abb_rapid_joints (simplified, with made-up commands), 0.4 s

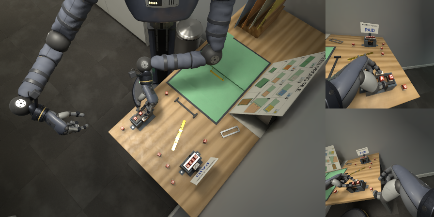R joints 19 42 1 70 98 -87 -19, 497 -343 189, -32 71 -63, 91 42 0, 22, tips 15 21 124, 15 73 125, 6 44 74, -10 41 66, -21 39 60. L joints 24 3 -83 93 -31 -90 146, 430 -111 88, 52 -49 -70, -67 -74 2, 15, tips 15 -25 124, 15 -65 126, 6 -44 64, -10 -42 57, -22 -41 52. Torso joints 836. Base. Camera 755 -15 981, -36 1 -93, 3 100 -1
T_ROB_R: MoveAbsJ [19.5,41.9,0.7,69.8,98.3,-87.4,-19.2], v10, fine, tool0;
T_ROB_R: g_MoveTo 21.6;
T_ROB_R: Set_thumb [14.6,21.4,124.5];
T_ROB_R: Set_index [15.2,72.6,125.3];
T_ROB_R: Set_middle [6.4,43.6,74.2];
T_ROB_R: Set_ring [-9.7,40.6,66.1];
T_ROB_R: Set_little [-21.5,39.2,59.8];
T_ROB_L: MoveAbsJ [24.3,3.0,-83.0,93.2,-30.8,-89.7,146.3], v10, fine, tool0;
T_ROB_L: g_MoveTo 15.0;
T_ROB_L: Set_thumb [15.0,-24.7,124.4];
T_ROB_L: Set_index [15.4,-65.2,125.9];
T_ROB_L: Set_middle [6.2,-44.2,64.4];
T_ROB_L: Set_ring [-9.8,-41.7,57.3];
T_ROB_L: Set_little [-22.1,-41.3,52.1];
Set_torso [836.1];
Set_base [0.0,0.0,0.0];

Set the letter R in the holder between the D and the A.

T_ROB_R: MoveAbsJ [27.8,32.8,-9.9,58.4,91.4,-87.2,-31.4], v300, fine, tool0;
T_ROB_R: g_MoveTo 21.4;
T_ROB_R: Set_thumb [14.7,21.4,124.5];
T_ROB_R: Set_index [15.1,72.8,125.3];
T_ROB_R: Set_middle [6.4,43.6,74.3];
T_ROB_R: Set_ring [-9.7,40.6,66.2];
T_ROB_R: Set_little [-21.3,39.2,59.8];
T_ROB_L: MoveAbsJ [28.0,14.3,-81.8,109.5,-26.0,-88.7,140.5], v200, fine, tool0;
T_ROB_L: g_MoveTo 22.9;
T_ROB_L: Set_thumb [15.1,-20.7,124.3];
T_ROB_L: Set_index [15.1,-72.8,125.8];
T_ROB_L: Set_middle [6.1,-43.8,70.1];
T_ROB_L: Set_ring [-9.8,-40.8,64.3];
T_ROB_L: Set_little [-21.9,-40.2,57.6];
